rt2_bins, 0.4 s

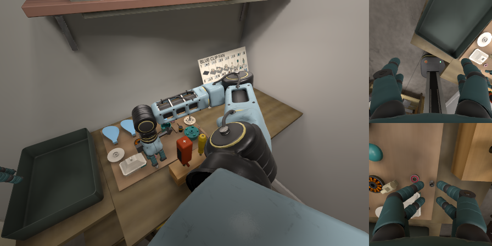R 348 -298 878, 0 -1 -100, -91 40 0, 23, tips 18 -20 131, 19 19 131, -19 19 131, -19 -19 131. L 510 47 1081, 0 0 -100, 0 -100 0, 112, tips 19 66 131, 19 -66 131, -19 -66 131, -19 66 131. Base. Head -62 45. Camera 92 -73 1400, 33 -62 -71, -88 -47 0

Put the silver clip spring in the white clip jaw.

0 129 135 115 127 128 134 203 128 128 128 128 128 128 128 128 128 128 128 128 128 128 128 128 128 128 0 128 128 128 128 128 128 128 128 128 128 128 128 128 128 128 128 128
